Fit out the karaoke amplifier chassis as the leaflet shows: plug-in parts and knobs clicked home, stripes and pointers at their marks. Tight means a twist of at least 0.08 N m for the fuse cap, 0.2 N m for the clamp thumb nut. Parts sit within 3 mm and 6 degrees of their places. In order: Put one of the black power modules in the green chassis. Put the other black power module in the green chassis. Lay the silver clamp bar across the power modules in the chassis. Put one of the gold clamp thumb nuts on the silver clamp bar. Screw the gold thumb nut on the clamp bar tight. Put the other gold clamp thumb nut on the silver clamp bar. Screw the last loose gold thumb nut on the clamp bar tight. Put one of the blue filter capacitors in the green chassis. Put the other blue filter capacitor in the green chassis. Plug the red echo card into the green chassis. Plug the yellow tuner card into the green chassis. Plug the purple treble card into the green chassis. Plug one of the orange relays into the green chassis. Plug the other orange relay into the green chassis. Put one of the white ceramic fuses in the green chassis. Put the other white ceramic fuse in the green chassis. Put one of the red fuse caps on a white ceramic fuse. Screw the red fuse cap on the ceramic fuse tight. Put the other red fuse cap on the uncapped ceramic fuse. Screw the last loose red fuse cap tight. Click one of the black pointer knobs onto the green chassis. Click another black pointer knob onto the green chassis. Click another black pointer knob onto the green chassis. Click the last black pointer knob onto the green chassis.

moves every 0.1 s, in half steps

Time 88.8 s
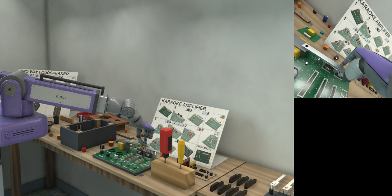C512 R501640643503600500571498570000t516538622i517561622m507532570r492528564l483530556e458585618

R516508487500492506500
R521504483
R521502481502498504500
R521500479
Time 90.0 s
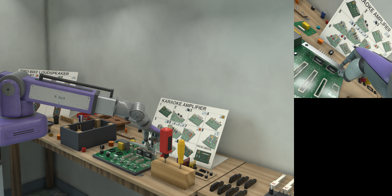C512 R510642635500600500569500573000t516538622i517561622m507532570r492528564l483530556e468587611

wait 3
R500500498
R502500498500502500500
R502500496500504500500
R504498496500506500500t504520491
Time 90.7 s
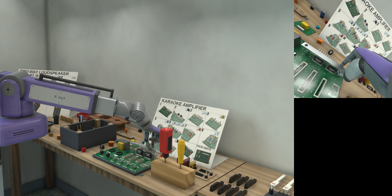C512 R510642635500600500570500572000t516538622i517561622m507532570r492528564l483530556e469587611

hold
R502500498
hold
hold
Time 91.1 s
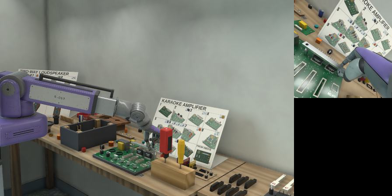C512 R510642634500600500571500570000t516538622i517561622m507532570r492528564l483530556e469587611

R500498500
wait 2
R500498498
R500498498500498500500
R500500500
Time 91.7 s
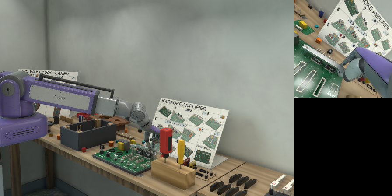C512 R511642634500600500570500571000t517538622i517561622m507532570r492528564l483530556e469587611

R500502500
R500502500
R500502500
R500502500
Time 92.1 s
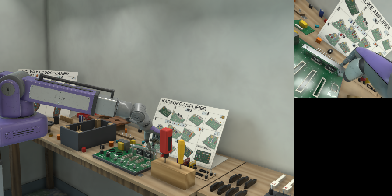C512 R511643634500600500570500571000t517538622i517561622m507532570r492528564l483530556e469587611

hold
hold
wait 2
R500500500
R500502500
